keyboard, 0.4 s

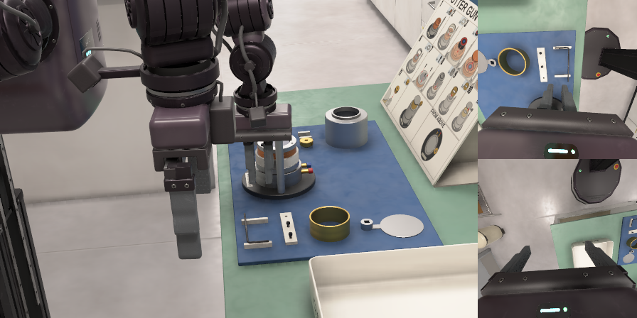R -68 358 616, 0 100 0, 4 0 100, 110. L -4 572 1091, 0 100 0, -100 0 7, 16. Base. Camera 672, -3 44 90, 100 7 0

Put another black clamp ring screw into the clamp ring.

L> d36 f34 s26 q20
